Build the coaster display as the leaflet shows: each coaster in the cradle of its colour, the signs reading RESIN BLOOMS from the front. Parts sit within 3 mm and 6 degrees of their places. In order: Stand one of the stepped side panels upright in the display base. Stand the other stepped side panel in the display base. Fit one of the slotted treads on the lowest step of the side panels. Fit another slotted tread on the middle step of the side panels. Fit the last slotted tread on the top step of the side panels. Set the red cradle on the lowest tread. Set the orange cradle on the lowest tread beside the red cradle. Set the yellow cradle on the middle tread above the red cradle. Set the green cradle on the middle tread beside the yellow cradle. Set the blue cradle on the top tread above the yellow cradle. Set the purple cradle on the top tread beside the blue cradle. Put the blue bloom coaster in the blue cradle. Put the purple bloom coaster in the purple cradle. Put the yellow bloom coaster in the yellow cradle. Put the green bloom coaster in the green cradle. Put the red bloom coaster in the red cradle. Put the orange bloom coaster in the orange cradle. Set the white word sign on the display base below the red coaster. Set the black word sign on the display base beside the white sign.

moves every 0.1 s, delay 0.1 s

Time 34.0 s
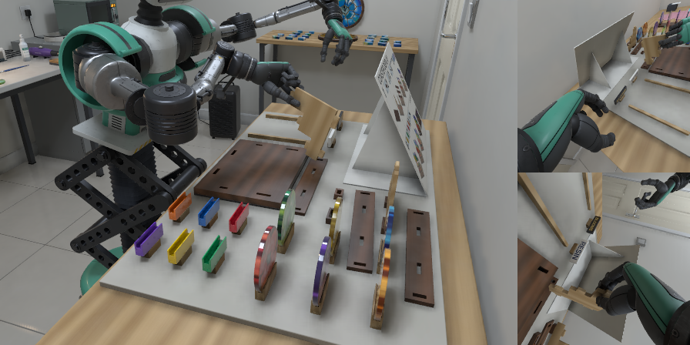C528 R529582506568546443565500576003t515537625i524554625m506556625r490542556l478542551e462567433 L564579607470593477440500580040t515481625i523426625m506426625r490460566l478461559e488561652

R499485500507497513500
R501492499509496517500
R501494499509496517500
R500495500509496517500
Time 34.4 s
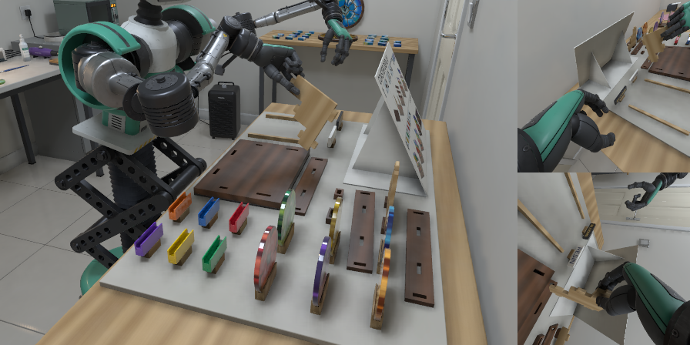C528 R528576507560563451561503579003t515537625i524554625m506556625r490542556l478542551e461562433 L564579607470593477440500580040t515481625i523426625m506426625r490460566l478461559e488561652

R499496500510497517500
R500497500510497518500
R500499500510496518500
R500500500509496517500
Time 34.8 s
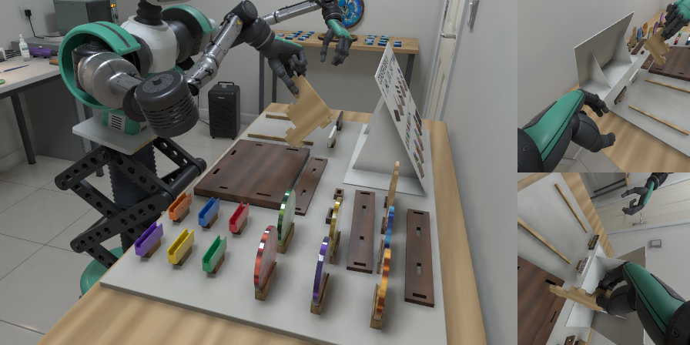C528 R528576507546580462557506582003t515537625i524554625m506556625r490542556l478542551e461562432 L564579607470593477440500580040t515481625i523426625m506426625r490460566l478461559e488561652

R500501499509496517500
R501501499510496517500
R501502499510496518500
R501502499509497518500e505502505
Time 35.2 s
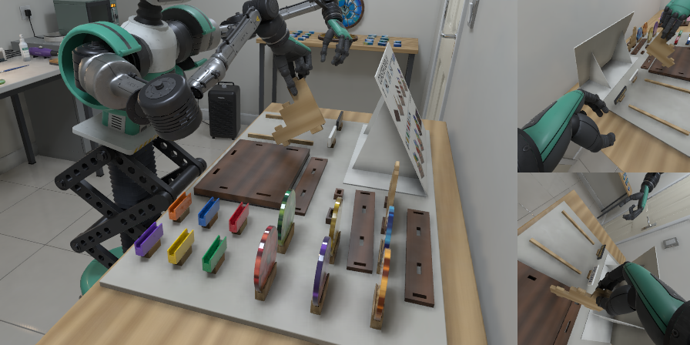C528 R527577508524595479549506587003t515537625i524554625m506556625r490542556l478542551e462564433 L564579607470593477440500580040t515481625i523426625m506426625r490460566l478461559e488561652

R502502499509497517500t502521492i497489496r500501500
R502502499510497517500
R502503500510496517500
R501503499509496517500
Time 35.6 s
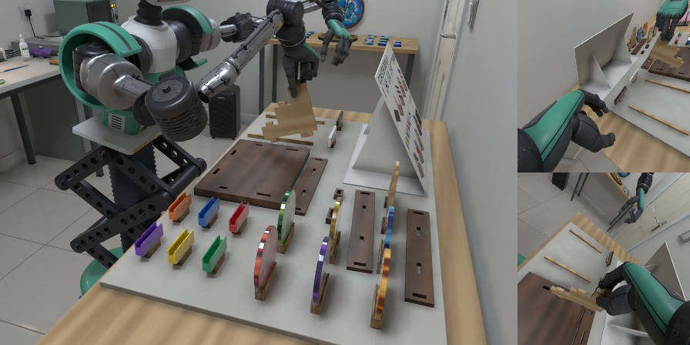C528 R527578508504600492544505590003t514537625i524554625m506556625r490543556l478542551e464565436 L564579607470593477440500580040t515481625i523426625m506426625r490460566l478461559e488561652

R501504499509496517500
R500511500507498513500
R499518501504499507500
R499517501
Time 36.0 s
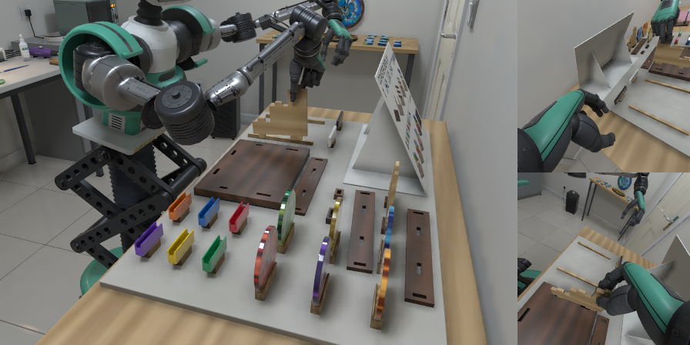C528 R526581508480598505538503592003t514537625i524554626m506556625r490543556l478542551e467569440 L564579607470593477440500580040t515481625i523426625m506426625r490460566l478461559e488561652

R499511500
R500505500500500500500
R500502500
hold
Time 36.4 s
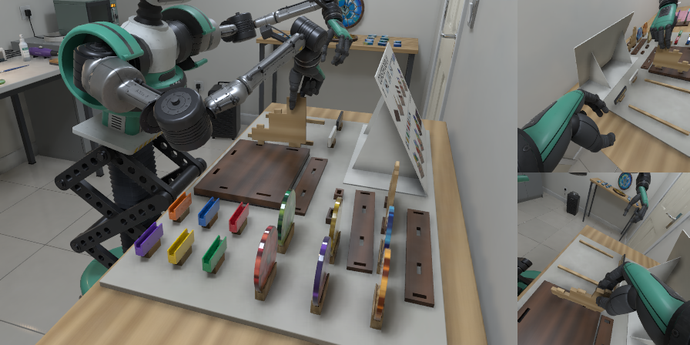C528 R526586508479598506538502592003t514537625i524554626m506556625r490543556l478542551e466572439 L564579607470593477440500580040t515481625i523426625m506426625r490460566l478461559e488561652

R499500500
hold
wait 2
R500500500501500502500
R501502500503500504500
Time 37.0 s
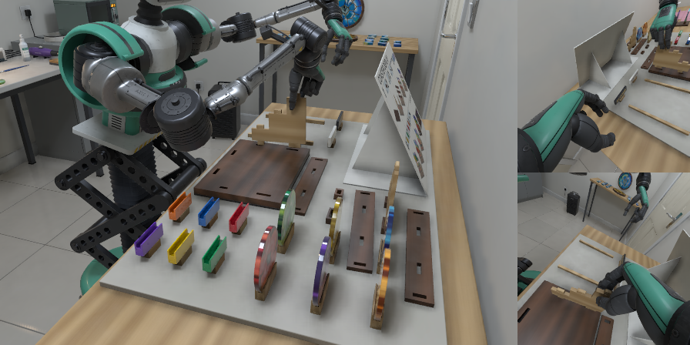C528 R526586508479598506538502592003t514537625i524554626m506556625r490543556l478542551e466572439 L564579607470593477440500580040t515481625i523426625m506426625r490460566l478461559e488561652

R501504500504501505500
R500504499
R500503500
R499502500
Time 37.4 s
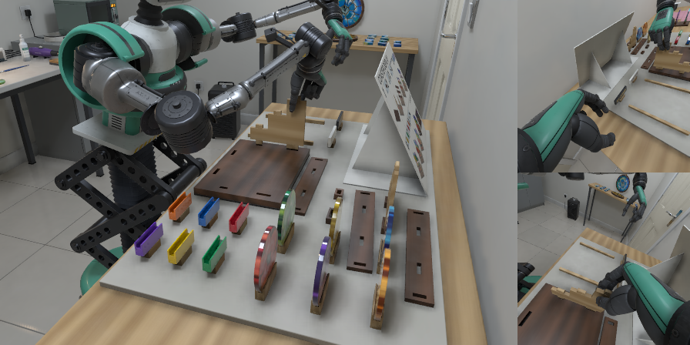C528 R526587508474596510539501592003t514537625i524554626m506556625r490543556l478542551e467574440 L564579607470593477440500580040t515481625i523426625m506426625r490460566l478461559e488561652

R499502500
R500502500
R500503500
R500504500
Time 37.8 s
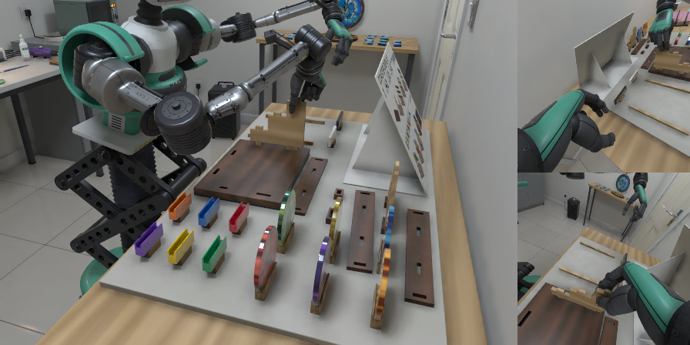C528 R526588508474596510539501592003t514537625i524554626m506556625r490543556l478542551e466574440 L564579607470593477440500580040t515481625i523426625m506426625r490460566l478461559e488561652

R500504500
R500504500
R499504500
R499504500
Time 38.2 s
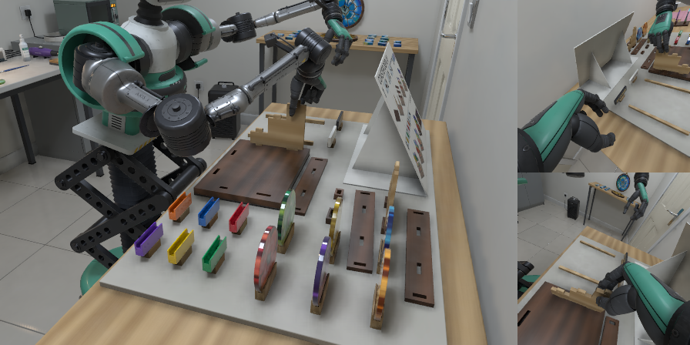C528 R526591508474596510539501592003t514537625i524554626m506556625r490543556l478542551e466575440 L564579607470593477440500580040t515481625i523426625m506426625r490460566l478461559e488561652

R500503500
R500501500
Rt502521491i497488495m500493497
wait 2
R500500500t501511497i499494498m500496499
R500499500t500500501i501500500m499500500
Rt500499500i500501500m500501500
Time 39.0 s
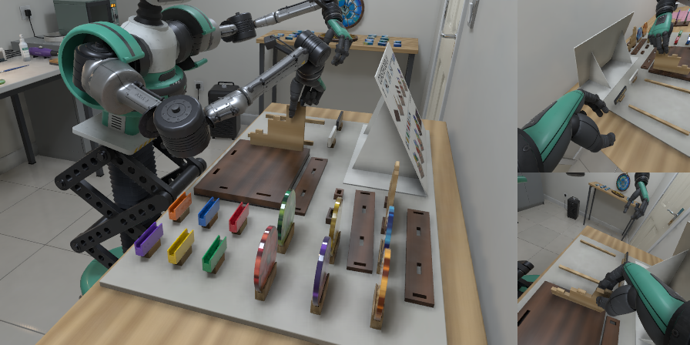C528 R526591508475596510539501592003t514537624i524555626m506556625r490543556l478542551e466576440 L564579607470593477440500580040t515481625i523426625m506426625r490460566l478461559e488561652

Rt500499500i500502500m500502500
Rt500499499i499502499m500502499
R499497500t500498500i500503500m500503500
R500484499t500492499i500509500m500508500r500499502l501498502e503489499
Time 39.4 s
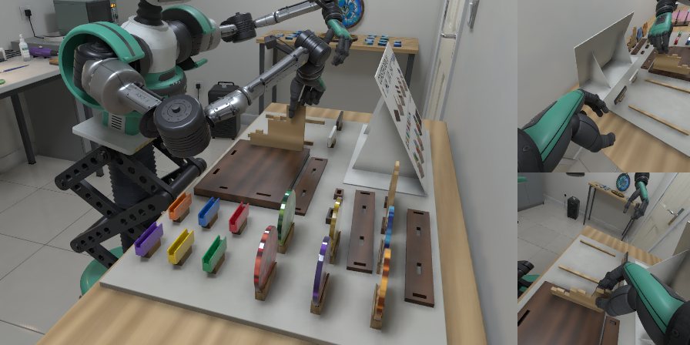C528 R526591508474596510539501592007t514535625i524557626m506558625r490543556l478542551e466576440 L564579607470593477440500580040t515481625i523426625m506426625r490460566l478461559e488561652

R500468497t501490499i500511500m500510500r500498506l500499503
R501457491499502500500t501492500m500507500r500499505l501498506
R501454484499504500500r500499503
R501463476498510499500r500500502l500500503
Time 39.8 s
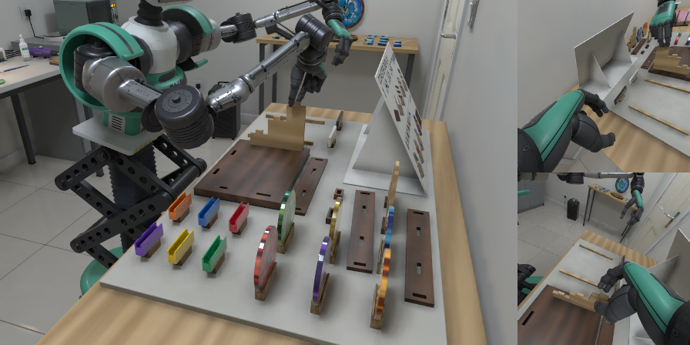C528 R526581507475596510540501592026t515526624i524567625m506567625r490541561l478540555e467570440 L564579607470593477440500580040t515481625i523426625m506426625r490460566l478461559e489561652

R501476469497516498500r500500502l500500502
R503489464497519498500m500501500r500500502l500500502
R506497463497519498500r500500502
R509501463496519499500r500500502e481495483
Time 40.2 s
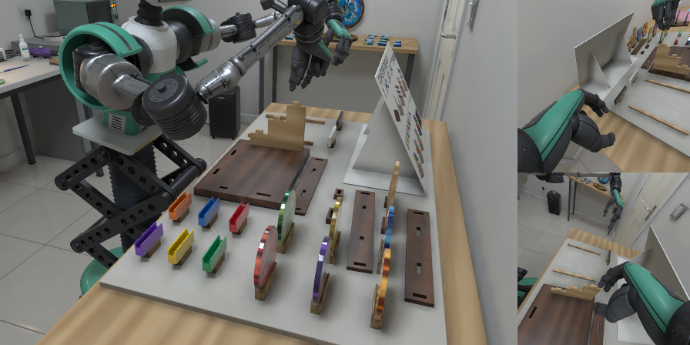C528 R527570497478597511554503584028t515525625i524568625m506568625r490541563l478540558e463564434 L564579607470593477440500580040t515481625i523426625m506426625r490460566l478461559e489561652

R513502464496519499500e484493486
R515502465496519498500
R516503466496519498500r500499501
R518501466496520498500
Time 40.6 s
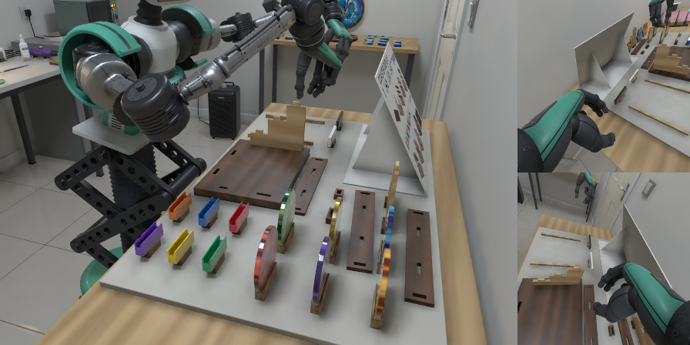C528 R531570482483598512575505566029t515525625i524568625m506569625r490541565l478539559e456563428 L564579607470593477440500580040t515481625i523426625m506426625r490460566l478461559e488561652

R519501467496520498500
R520502468496519498500
R520502468496519498500
R520502468496519498500
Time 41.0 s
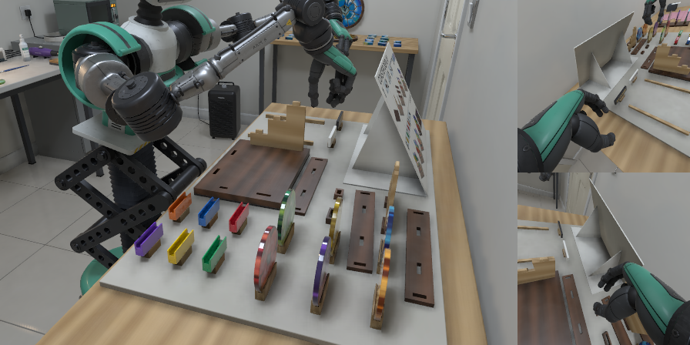C528 R540571466489599511592506540029t515525625i524568625m506569625r490540566l478539559e453561426 L564579607470593477440500580040t515481625i523426625m506426625r490460566l478461559e489561652

R521501469496519497500
R522502469496519497500
R522502470496519498500
R522502470496519498500
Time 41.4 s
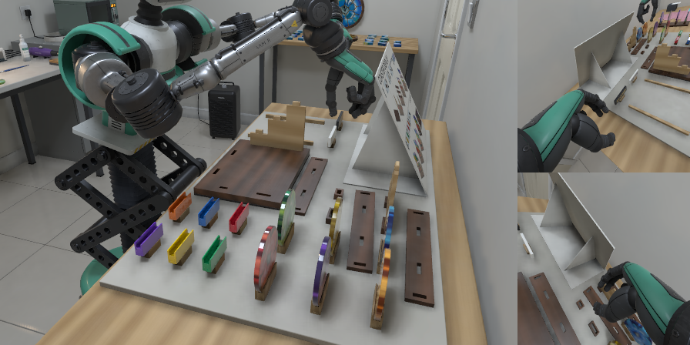C528 R548572453494599508599505513029t515525625i524568625m506569625r490540566l478539559e454560426 L564579607470593477440500580040t515481625i523426625m506426625r490460566l478461559e488561652

R522503470496519498500e506492505
R521505470496519498500
R522506469496519497500
R523509468496516498500
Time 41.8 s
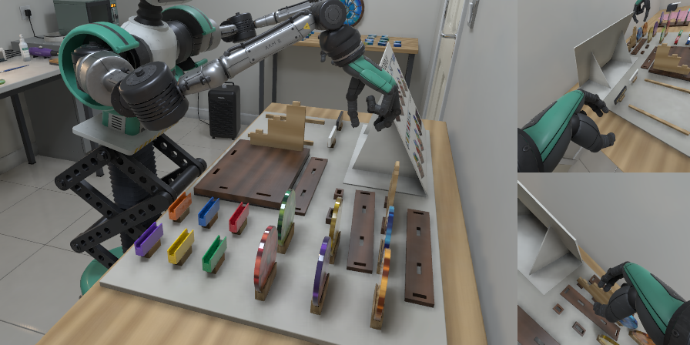C528 R557573440497600504599503486029t515525625i524568625m506569625r490540566l478539559e457557429 L564579607470593477440500580040t515481625i523426625m506426625r490460566l478461559e489561652

R524512468497513498500
R520517473
R515521480
R508518489
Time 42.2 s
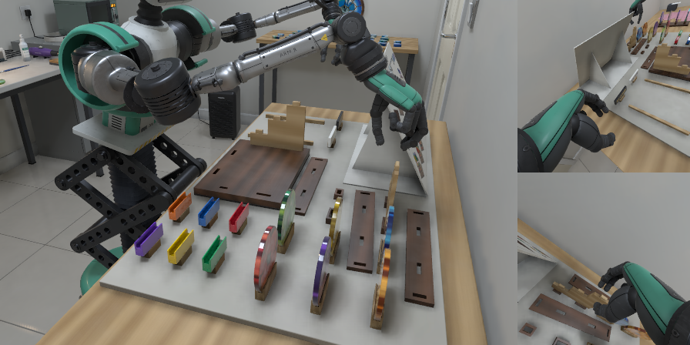C528 R566578427500600501595500468029t515525625i524568625m506569625r490540566l478539559e462556433 L564579607470593477440500580040t515481625i523426625m506426625r490460566l478461559e489561652

R503512497
R500505500
R499502501
hold
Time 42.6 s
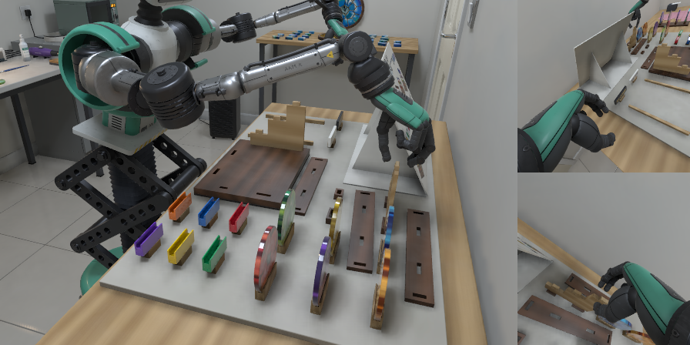C528 R568584424500600501595500468029t515525625i524568625m506569625r490540566l478539559e463559434 L564579607470593477440500580040t515481625i523426625m506426625r490460566l478461559e489561652

R500500500
hold
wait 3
R499509500500501500500t500504500i500498500m500498500
R498517499t500506500i500496500m500496500
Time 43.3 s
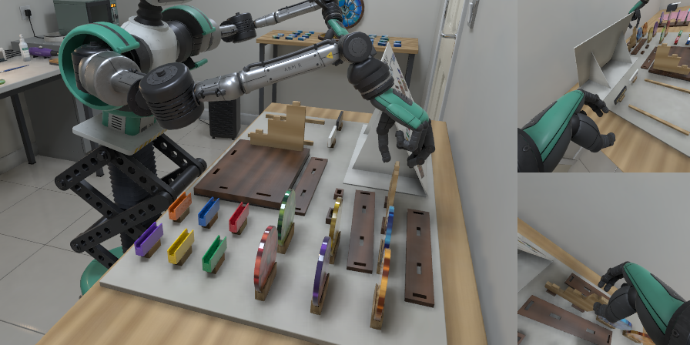C528 R568584424500600500595500468029t515525625i524568625m506569625r490540566l478539559e463559434 L564579607470593477440500580040t515481625i523426625m506426625r490460566l478461559e489561652

R498520499i500496500m500496500
R499515499t500505500i500495500m500496500
R499509500t500505500i500495500m500496500
Rt500505500i500495500m500496500
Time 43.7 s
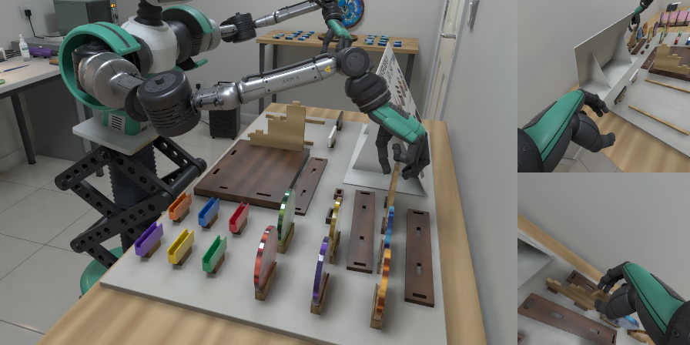C528 R568590424500600500594500467019t515530625i524565625m506565625r490540566l478539559e462562433 L564579607470593477440500580040t515481625i523426625m506426625r490460566l478461559e489561652

Rt500505500i500495500m500496500
Rt500505500i500495500m500496500
R500500500t500505500i500495500m500496500
Rm500496500
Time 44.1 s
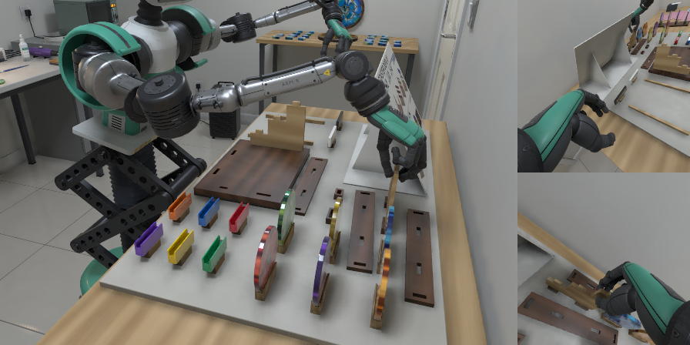C528 R567592424500600500594500467007t515536625i524558626m506560625r490540566l478539559e462563433 L564579607470593477440500580040t515481625i523426625m506426625r490460566l478461559e489561652

Rt500500499i500500499m500495500
Rt500507498i499497499m500499499
R500500500t501515495i499493498m500496498r500501498l500500498
R500499500t502523492i498490497m500494496r500500497
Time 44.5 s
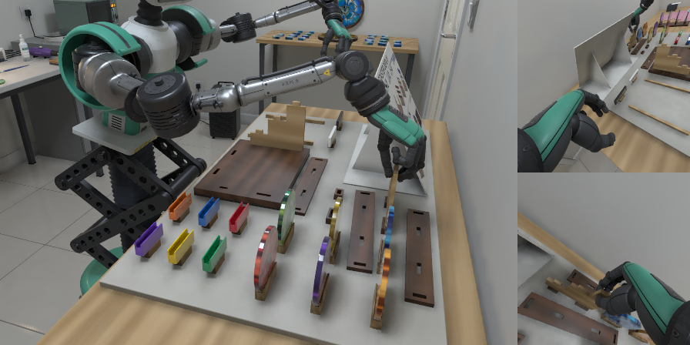C528 R567592424500600500594500467005t515536625i524557625m506556626r490540566l478539559e462563433 L564579607470593477440500580040t515481625i523426625m506426625r490460566l478461559e489561652

R500496500t502522492i498489496m499491496l501500497
R500491500i497488495r500500497
R500484500m499491495r500500497l501501498
R499480500l501501498
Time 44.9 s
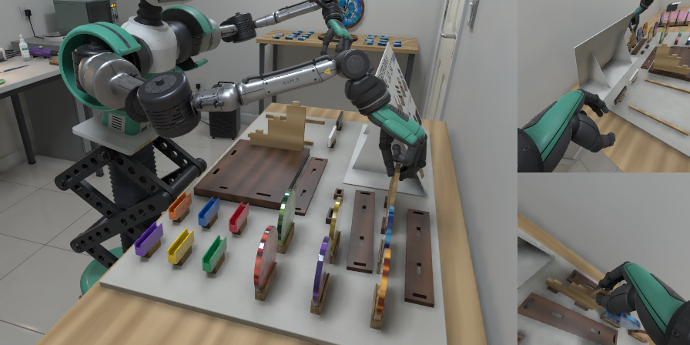C528 R568591424500600500594500467003t515539625i524557626m506557625r490540563l479539556e462562433 L564579607470593477440500580040t515481625i523426625m506426625r490460566l478461559e489561652

R499484500r500500497l500500498
R500489500l500500498
R500495500500500501500
Rr500501497l500501498e500495501
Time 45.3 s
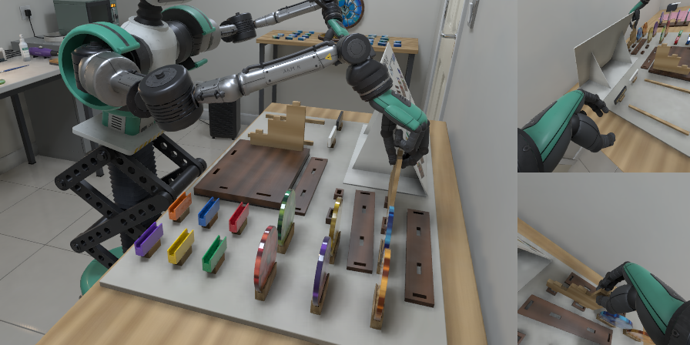C528 R567585423500600500594500467002t515539625i524556626m506557625r490540560l479540554e463559434 L564579607470593477440500580040t515481625i523426625m506426625r490460566l478461559e489561652

hold
hold
R499499500r500501499l500501499
R500499500
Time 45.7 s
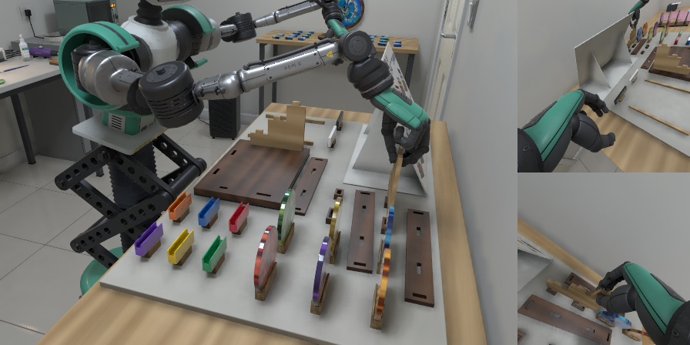C528 R567584424499600500594501467002t515539625i524556626m506557625r490541557l478541552e463558434 L564579607470593477440500580040t515481625i523426625m506426625r490460566l478461559e488561652

R498498501
R485497506r499501499
R471496510500499500500
R468496510500492500500
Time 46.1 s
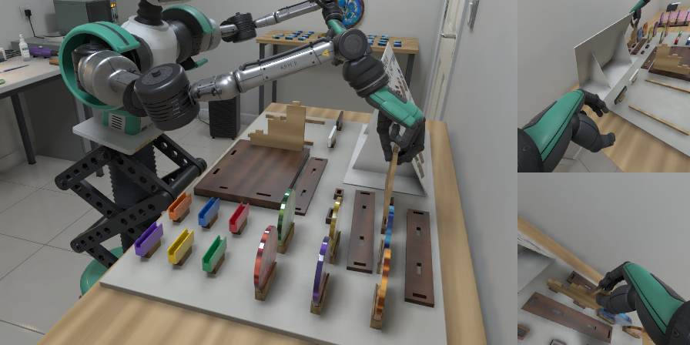C528 R566584425499600500594501467002t515539625i524556626m506557625r490542556l478542551e461559432 L564579607470593477440500580040t515481625i523426625m506426625r490460566l478461559e488561652

R472497509501485500500
R477498508501481500500
R478500508501480501500
R478499507501480501500
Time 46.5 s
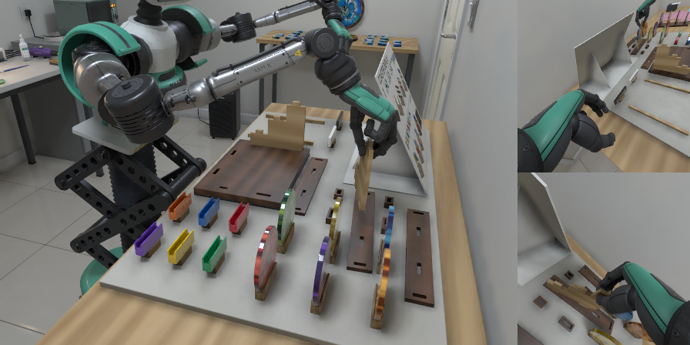C528 R553583429500600500599500487002t515539625i524556626m506557625r490542556l478542551e451562424 L564579607470593477440500580040t515481625i523426625m506426625r490460566l478461559e488561652

R478499507502480501500
R478498507501480500500e484501491
R478499508501480500500
R478499508501480501500
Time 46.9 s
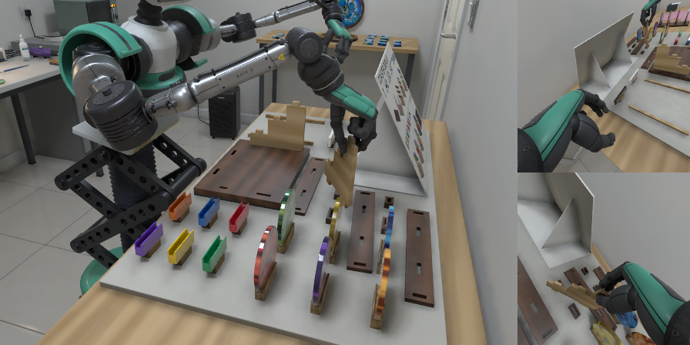C528 R544582432500600501599500515002t515539625i524556626m506557625r490542556l478542551e444563421 L564579607470593477440500580040t515481625i523426625m506426625r490460566l478461559e489561652

R478499508502480501500
R478499507501480501500
R478499507501480501500
R479499507501480500500
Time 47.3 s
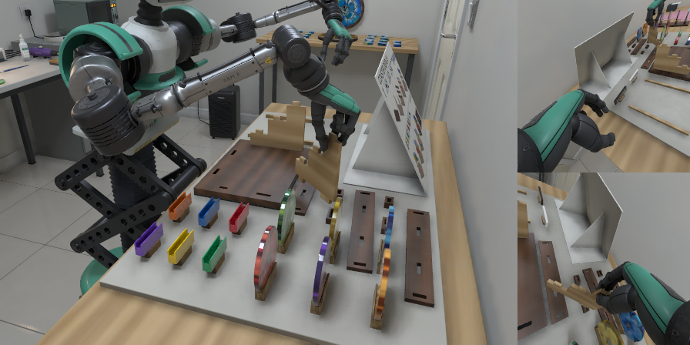C528 R535582436498600502590501543002t515539625i524556626m506557625r490542556l478542551e439565418 L564579607470593477440500580040t515481625i523426625m506426625r490460566l478461559e489561652

R478499507501480500500
R478500508501480501500
R478499508501480501500
R479500508501480501500
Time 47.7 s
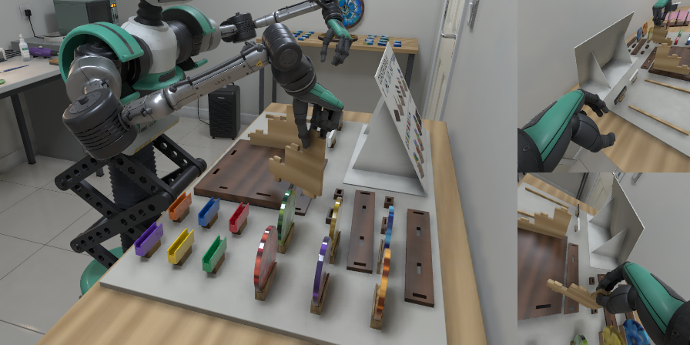C528 R528582438498600502577500564002t515539625i524556626m506557625r490542556l478542551e435566417 L564579607470593477440500580040t515481625i523426625m506426625r490460566l478461559e489561652

R479499507501480501500
R478500507501480501500e496499499
R478500508501480501500e496499499
R477500508501481501500e494499498
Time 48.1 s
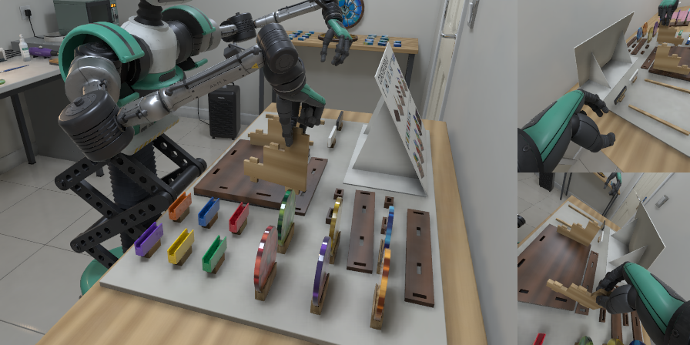C528 R518582442497600502553500585002t515539625i524556626m506557625r490542556l478542551e433566417 L564579607470593477440500580040t515481625i523426625m506426625r490460566l478461559e489561652

R475501509501484501500
R472503510501490501500t503521491m499492496r500501500
R471504510
R480506507
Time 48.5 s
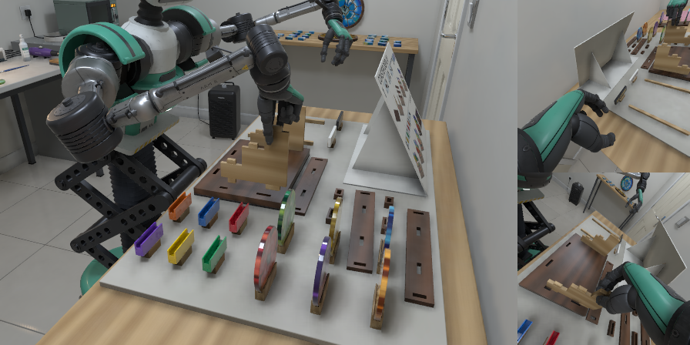C528 R507583446496600502535499594002t515539625i524556626m506557625r490543556l478542551e429567415 L564579607470593477440500580040t515481625i523426625m506426625r490460566l478461559e489561652

R492506503500500500500
R499505500
R501503500
hold
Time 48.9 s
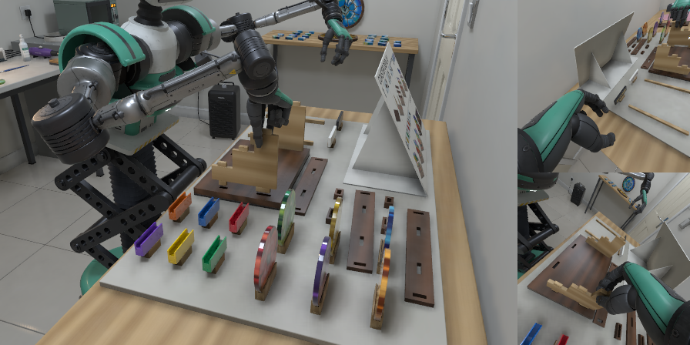C528 R504586448496600502535499594002t515539624i524556626m505557625r490543556l478542551e424567414 L564579607470593477440500580040t515481625i523426625m506426625r490460566l478461559e489561652

hold
hold
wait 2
R500500500
R500501500
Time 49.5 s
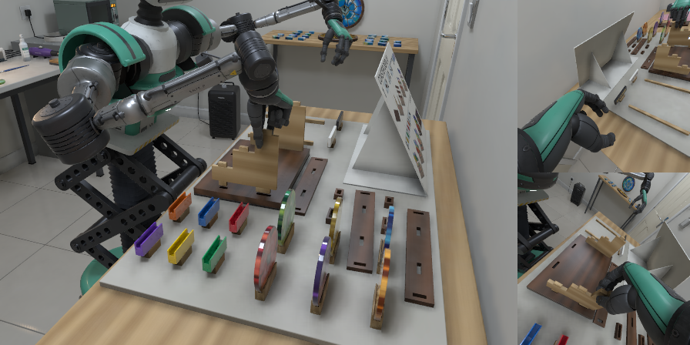C528 R504586448496600502535499594002t515539624i524556626m505557625r490543556l478542551e424567414 L564579607470593477440500580040t515481625i523426625m506426625r490460566l478461559e489561652

R499502500
R499503500
hold
R500502500
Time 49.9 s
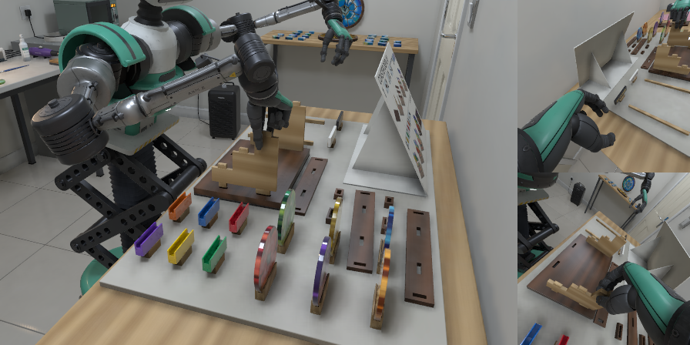C528 R504587448496600502535499594002t515539624i524556626m505557625r490543556l478542551e423567414 L564579607470593477440500580040t515481625i523426625m506426625r490460566l478461559e489561652

R500502500
R500503500
R500504500
R500504500
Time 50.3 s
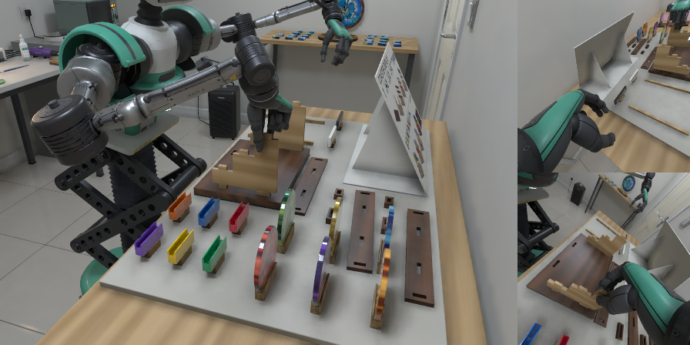C528 R504588448496600502535499594002t515539624i524556626m505557625r490543556l478542551e423568414 L564579607470593477440500580040t515481625i523426625m506426625r490460566l478461559e489561652

R499504501
R499504501
R500504500
R500503500
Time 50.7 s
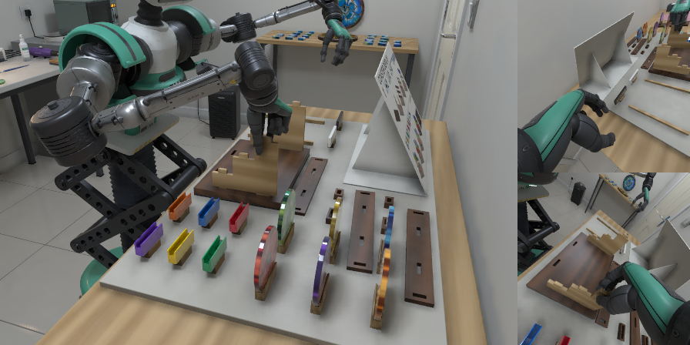C528 R504590448496600502535499594002t515539624i524556626m505557625r490543556l478542551e423568414 L564579607470593477440500580040t515481625i523426625m506426625r490460566l478461559e489561652

R500502500
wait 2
R500500500t502511497i499494498m500496499
R500499500t500501500i500500501m500499500
Rt500499500i500501500m500501500
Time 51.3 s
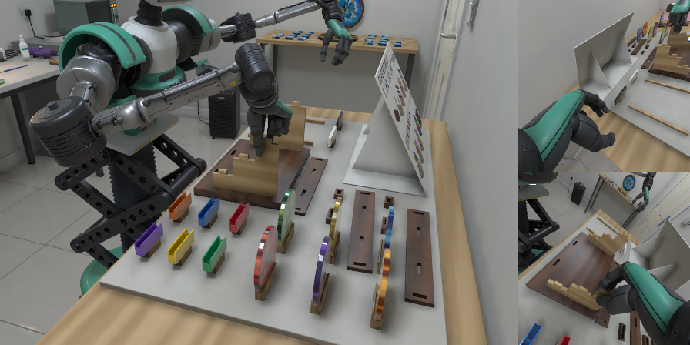C528 R504590448496600502535499594003t515538625i524556626m505557625r490543556l478542551e422568414 L564579607470593477440500580040t515481625i523426625m506426625r490460566l478461559e489561652

Rt500499500i500502500m500502500
Rt500499499i500502499m500502499
R500497500t500498500i500503500m500503500
R500484500t500490499i500508499m500508500r500498503l501498502
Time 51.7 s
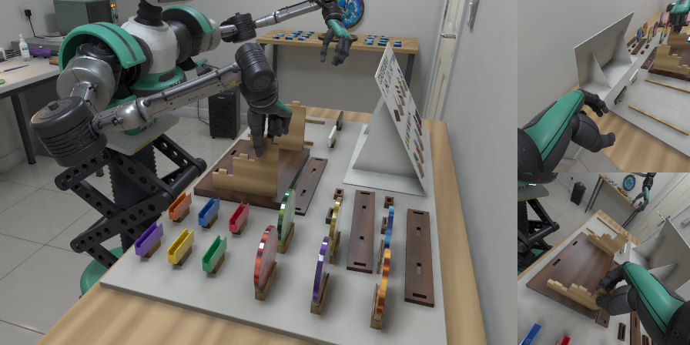C528 R504590448496600502535499594008t515536625i524559626m505559625r490543556l478542551e423568414 L564579607470593477440500580040t515481625i523426625m506426625r490460566l478461559e489561652

R502470501500501499500t500489500i500509500m500510501r500497504l500499503
R505465504499505500500m501507501r500498506l501498506
R508469506497510501500m501502500
R510477508495514501500i500501500l500500503
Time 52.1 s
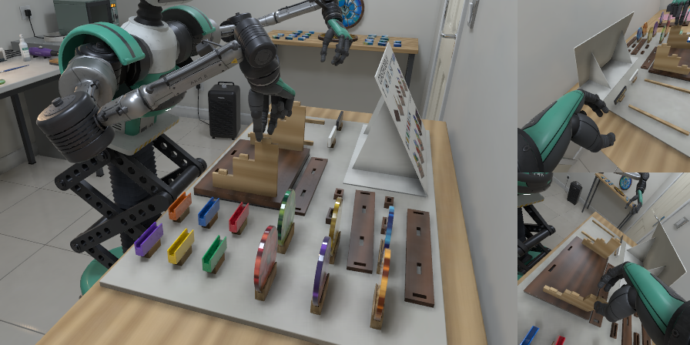C528 R505579449496600502540500592027t515526624i524568626m506569626r490540561l478540556e426566415 L564579607470593477440500580040t515481625i523426625m506426625r490460566l478461559e489561652

R512486509494517501500r500500502l500500502
R513495510494518501500r500500502l500500502e508492502
R514500510494519501500r500500502e507493502
R514504510494519501500r500500502
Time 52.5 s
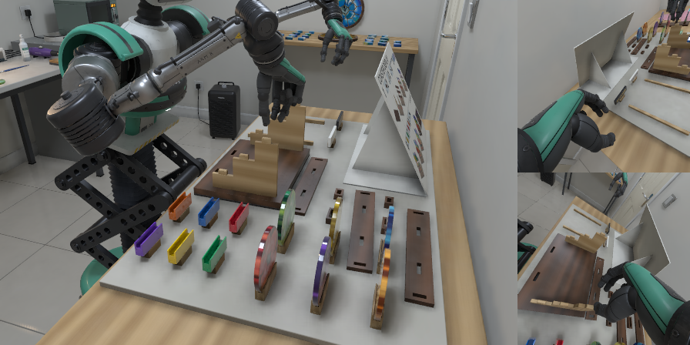C528 R510574452494600496557507582028t515525625i524568626m506568625r490540564l478540558e430563416 L564579607470593477440500580040t515481625i523426625m506426625r490460566l478461559e489561652

R513507510494519501500
R513509509494518501500
R512511509493518501500
R511512508493519501500
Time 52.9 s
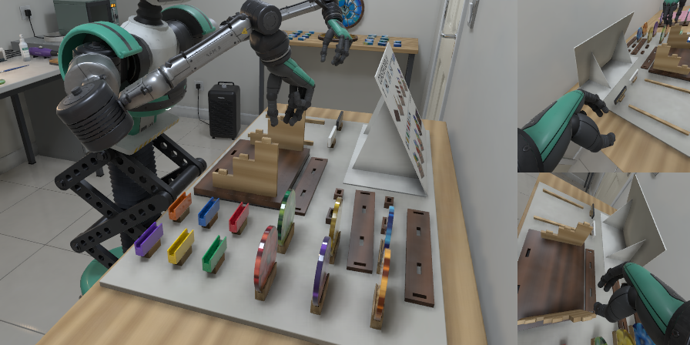C528 R515577455489599490577515562028t515525625i524568626m506568625r490540566l478540559e434562417 L564579607470593477440500580040t515481625i523426625m506426625r490460566l478461559e488561652

R510512508494519501500
R509513507494518501500
R508514507494518501500
R508515506494518501500
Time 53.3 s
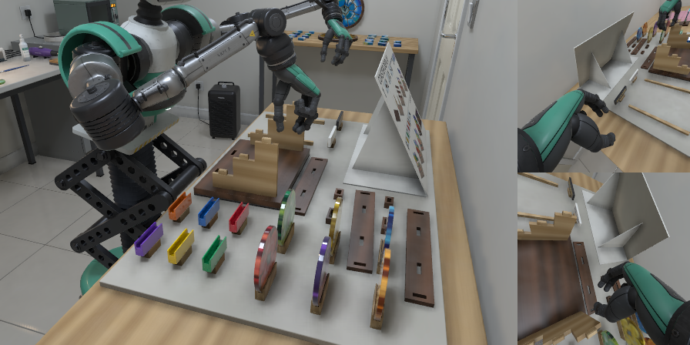C528 R520582458483597484590521538028t515525625i524568626m506568625r490540566l478540559e439562418 L564579607470593477440500580040t515481625i523426625m506426625r490460566l478461559e488561652

R509515506494519501500
R509515506493519501500e516498508
R509515506494518501500e517498509
R509516506495514501500e516500509
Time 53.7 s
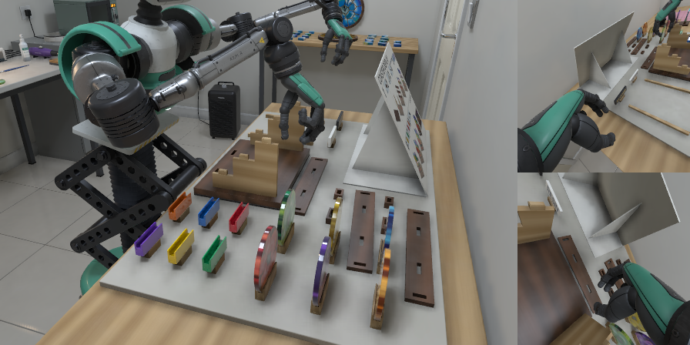C528 R523589461476595481596526508028t515525625i524568626m506568625r490540566l478540559e445562421 L564579607470593477440500580040t515481625i523426625m506426625r490460566l478461559e488561652

R509517506496510501500
R506511504498505500500
R502504502
hold
